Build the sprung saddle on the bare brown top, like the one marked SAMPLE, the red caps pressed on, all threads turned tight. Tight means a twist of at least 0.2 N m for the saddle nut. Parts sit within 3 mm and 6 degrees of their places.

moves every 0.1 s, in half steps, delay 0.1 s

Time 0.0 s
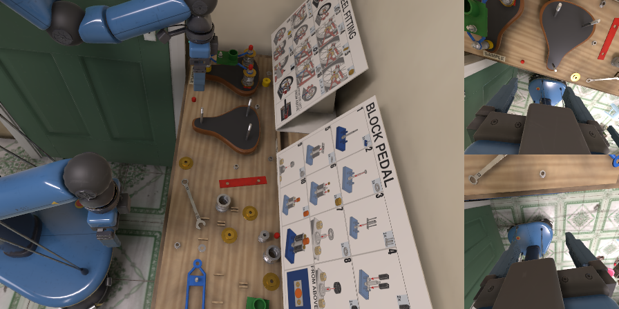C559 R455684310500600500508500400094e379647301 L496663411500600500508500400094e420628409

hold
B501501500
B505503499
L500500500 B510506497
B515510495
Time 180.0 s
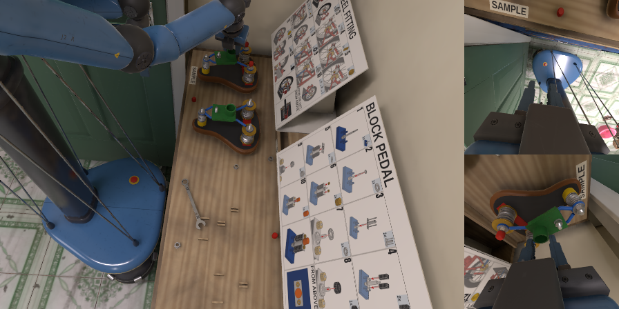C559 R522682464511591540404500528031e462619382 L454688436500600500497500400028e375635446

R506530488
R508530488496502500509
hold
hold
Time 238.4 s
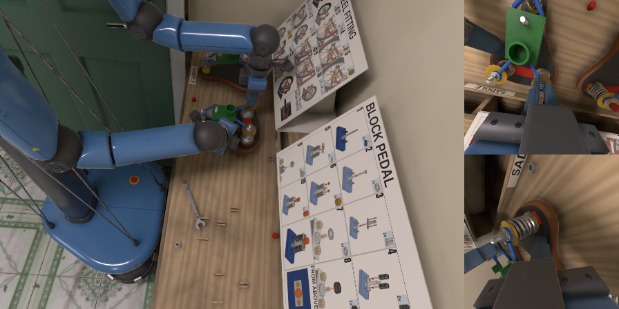C559 R524703389534576555460565435000e428647336 L536688412500600500500500600024e460638431

L500500500500500500500
hold
hold
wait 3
L502500500500450500500
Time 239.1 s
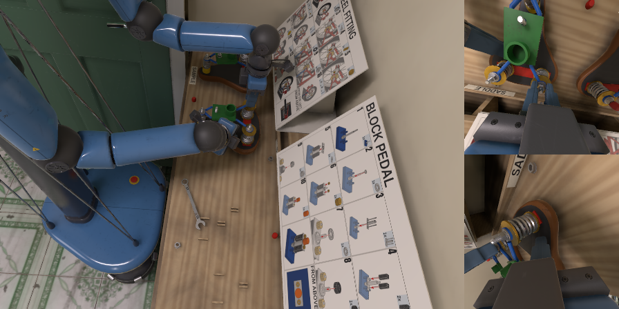C559 R525703389534576555460565435000e428647336 L536688412500600500500500600018e460638431

L502500500500400500500
L500500500500384500500
L500500500500382500500
L500500500500382500500
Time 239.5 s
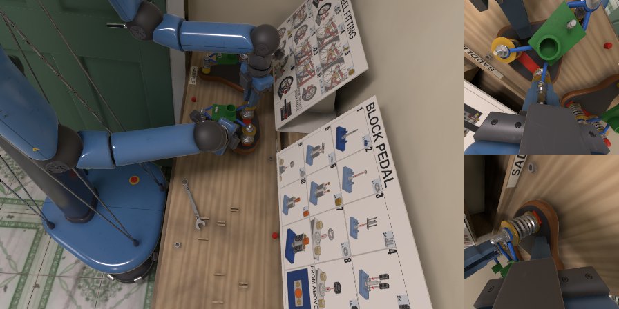C559 R525703389534576555460565435000e428647336 L536688412500600500428500569018e460638431

L500500500500382500500
L500500500500382500500
L502500500500382500500
L502500500500382502500
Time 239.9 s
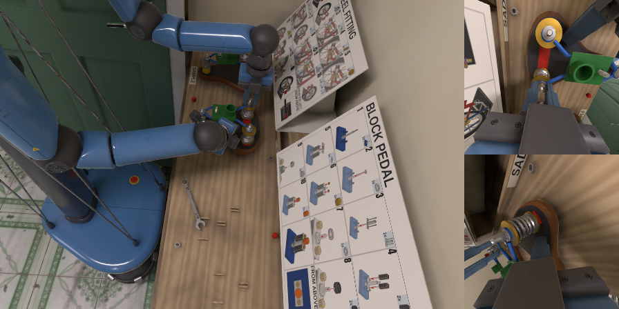C559 R525703389534576555460565435000e428647336 L536688412500600500401500487018e459638431

L500500500500382502500
L500500500500382500500
L500500500500382500500
L500500500500382500500
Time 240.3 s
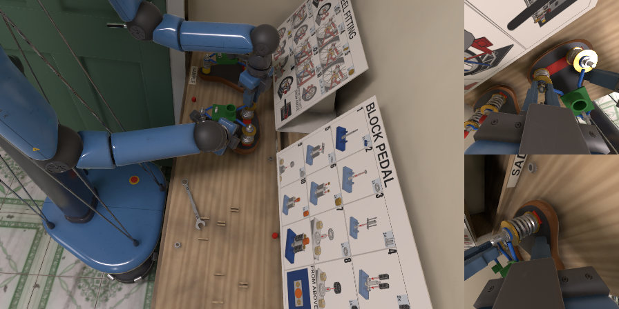C559 R525703389534576555460565435000e428647336 L536688412500600500448500415018e459638431

L500500500500382500500
L502500500500382500500
L502500500500382502500
L500500500500382502500
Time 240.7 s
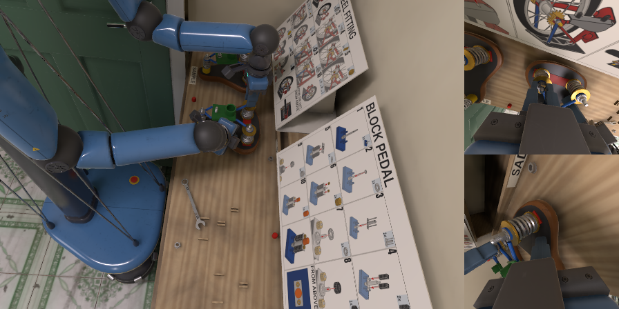C559 R525703389534576555460565435000e428647336 L536688412500600500534500406018e460638431

L500500500500382500500
L500500500500382500500
L500500500500382500500
L502500500500382500500
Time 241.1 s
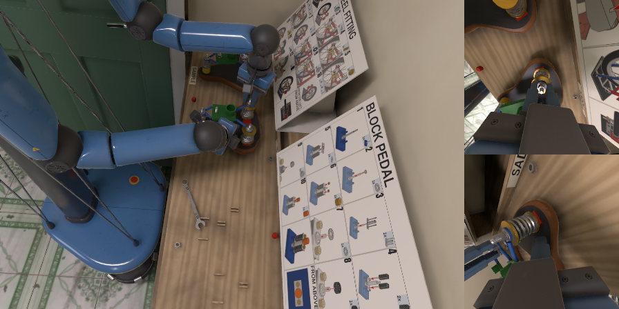C559 R525703389534576555460565435000e428647336 L536688412500600500594500467018e460638431

L502500500500382500500
L500500500500382500500
L500500500500382500500
L500500500500382500500
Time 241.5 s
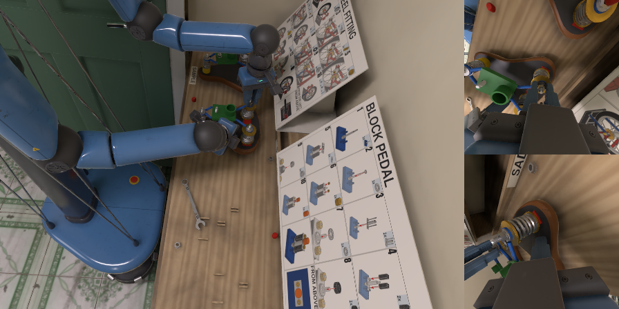C559 R525703389534576555460565435000e428647336 L536688412500600500585500553018e460638431

L500500500500390500489
L500500500500430500500
hold
hold
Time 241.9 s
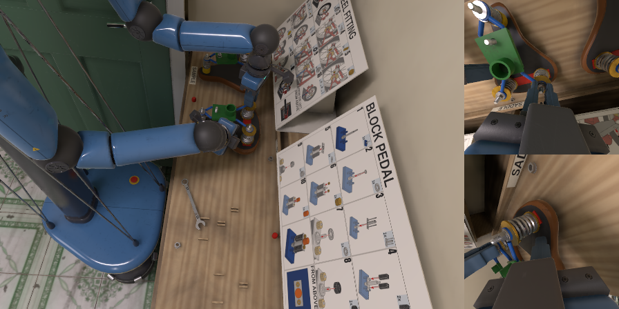C559 R525703389534576555460565435000e428647336 L536688412500600500547500588012e459638431

hold
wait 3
L502502500500548500500
L502502500500598500500
L502502500500616500500
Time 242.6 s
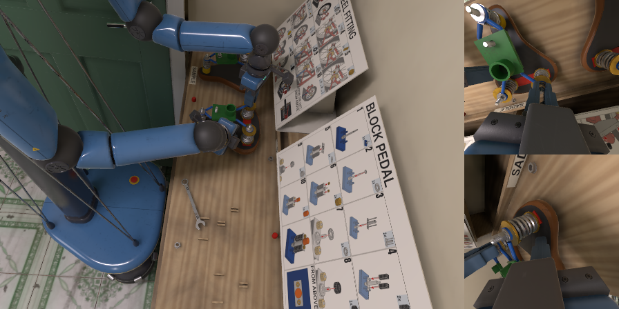C559 R524703389535576555460565435000e428647336 L536688412500600500567500574012e460638431

L502502500500618500500
L500502500500618500500
L500502500500618500500
L500502500500618500500
